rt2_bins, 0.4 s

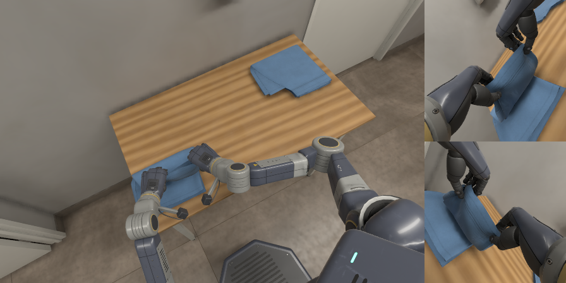R 535 15 958, 37 3 -93, 86 37 35, 0, tips 13 36 124, 17 51 125, 3 51 125, -13 48 122, -28 49 109. L 542 147 956, 35 -8 -93, -77 54 -34, 0, tips 17 -41 124, 21 -59 126, 4 -54 127, -13 -48 122, -28 -51 110. Base. Camera 182 91 1794, 42 -18 -89, -51 -86 -7

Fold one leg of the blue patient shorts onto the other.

0 110 131 109 127 104 128 254 128 128 128 128 128 128 128 128 128 128 128 128 128 128 128 110 131 110 128 106 126 254 128 128 128 128 128 128 128 128 128 128 128 128 128 128 128 128 128 128
